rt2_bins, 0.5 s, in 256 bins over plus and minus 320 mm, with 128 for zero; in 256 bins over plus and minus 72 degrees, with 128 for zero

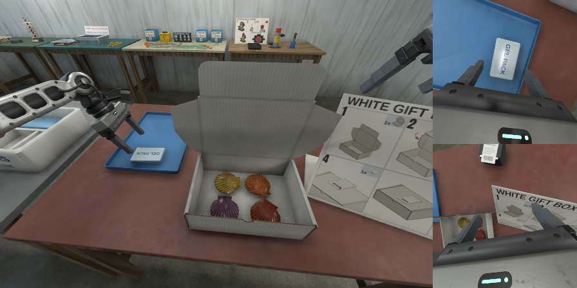R 448 -330 318, 47 4 -88, 8 -100 0, 110. L 518 308 85, 2 -41 -91, -100 -4 0, 88. Base. Head 3 42. Camera 123 5 442, 74 4 -67, 6 -100 0

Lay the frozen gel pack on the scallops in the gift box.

0 128 128 128 128 128 128 0 130 124 117 129 128 126 52 128 128 128 128 128
